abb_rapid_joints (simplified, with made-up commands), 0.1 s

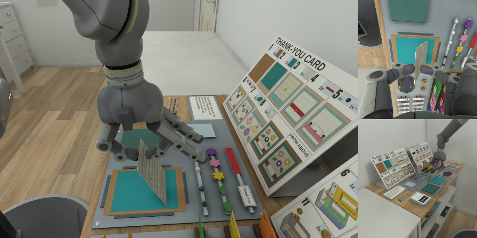R joints 15 21 -30 111 1 56 -47, 452 -327 109, 7 -3 -100, 93 -36 8, 11, tips 0 -18 158, 30 122 159, 0 16 160, -30 122 160. Torso joints 685. Base. Camera 373 -653 436, 36 73 -57, 90 -43 2
MoveAbsJ [15.3,20.7,-29.9,110.7,1.1,56.1,-47.3], v10, fine, tool0;
g_MoveTo 11.4;
Set_thumb [0.0,-18.4,158.0];
Set_index [30.3,122.0,159.4];
Set_middle [0.0,16.3,159.8];
Set_ring [-30.3,121.7,159.7];
Set_torso [685.3];
Set_base [0.0,0.0,0.0];

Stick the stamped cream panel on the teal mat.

MoveAbsJ [15.8,16.2,-29.5,116.1,5.6,47.9,-47.3], v300, fine, tool0;
g_MoveTo 11.7;
Set_thumb [0.0,-18.3,158.1];
Set_index [30.3,125.2,156.3];
Set_middle [0.0,16.4,159.7];
Set_ring [-30.3,125.7,155.7];
